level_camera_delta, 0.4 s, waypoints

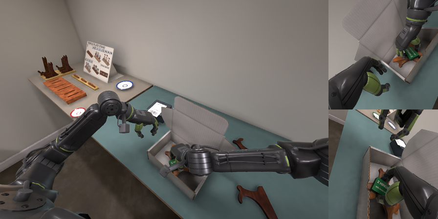R 56 549 270, 1 100 -1, -33 1 94, 38, tips 16 18 124, 24 72 125, 6 72 124, -10 43 56, -22 42 51. L -74 451 354, 0 100 0, -90 0 -43, 33, tips 15 -23 124, 24 -70 126, 7 -71 125, -10 -40 66, -22 -39 59. Base. Camera 591, 0 66 75, 100 0 0

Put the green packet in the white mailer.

R500500500500500500511t500494500i500507500m500507500r500500501l500500500 L500500500500500500476t500487500i499513500m499512500r500500500l500500500 B500500500
